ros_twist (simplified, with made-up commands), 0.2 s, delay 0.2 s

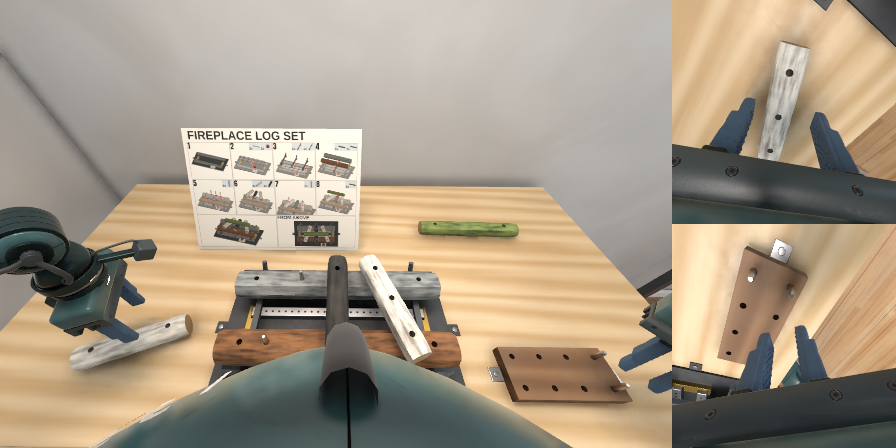R 224 -446 112, -11 13 -98, -79 -62 1, 24. L 285 365 101, 1 0 -100, -93 -38 -1, 58. Base. Head 2 46. Camera 110 3 528, 70 2 -72, 3 -100 0

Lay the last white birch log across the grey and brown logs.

right_twist: {linear: {x: -0.003, y: -0.009, z: -0.006}, angular: {x: 0.02, y: 0.01, z: 0.03}}
right_gripper: {position: 0.024}
left_twist: {linear: {x: 0.000, y: 0.000, z: 0.000}, angular: {x: 0.00, y: 0.00, z: 0.00}}
left_gripper: {position: 0.058}
cmd_vel: {linear: {x: 0.000, y: 0.000}, angular: {z: 0.00}}
head: {pan: 0.00, tilt: 0.00}
